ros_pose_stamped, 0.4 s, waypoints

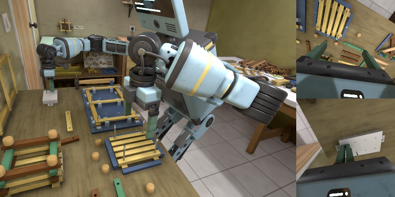R 628 -358 37, 0 1 -100, 17 98 1, 5. L 500 329 209, 0 0 -100, 0 100 0, 110. Base. Camera 742 682 505, -54 -71 -45, -82 56 11
right_pose: {position: {x: 0.6278, y: -0.3583, z: 0.0369}, orientation: {x: -0.086, y: -0.996, z: -0.006, w: 0.002}}
right_gripper: {position: 0.0054}
left_pose: {position: {x: 0.5000, y: 0.3290, z: 0.2093}, orientation: {x: -0.001, y: 1.000, z: 0.000, w: 0.002}}
left_gripper: {position: 0.1100}
base: {forward: 0.0000, left: 0.0000, turn_left: 0.000}

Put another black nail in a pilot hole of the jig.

right_pose: {position: {x: 0.6278, y: -0.3583, z: 0.0449}, orientation: {x: -0.087, y: -0.996, z: -0.006, w: 0.002}}
right_gripper: {position: 0.0005}
left_pose: {position: {x: 0.5004, y: 0.3296, z: 0.2095}, orientation: {x: -0.001, y: 1.000, z: 0.000, w: 0.000}}
base: {forward: 0.0002, left: -0.0001, turn_left: 0.000}
